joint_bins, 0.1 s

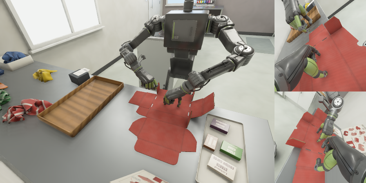R joints 52 36 -50 87 86 -69 -41, 513 -109 939, 1 10 -100, 25 96 10, 26, tips 16 19 106, 17 75 107, 6 44 74, -10 40 66, -21 39 60. L joints 72 26 -90 70 106 -50 -50, 533 42 877, 1 0 -100, -12 99 0, 43, tips 15 -7 125, 15 -86 125, 6 -44 73, -10 -41 64, -21 -39 58. Torso joints 468. Base. Camera 1168 131 1450, -71 -36 -60, -41 91 -6

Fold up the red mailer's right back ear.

134 122 126 111 125 133 129 68 128 128 128 128 128 128 128 128 128 128 128 128 128 128 128 128 128 128 128 128 128 128 125 128 128 128 128 128 128 128 128 128 128 128 128 128 128 128 128 128 128 128
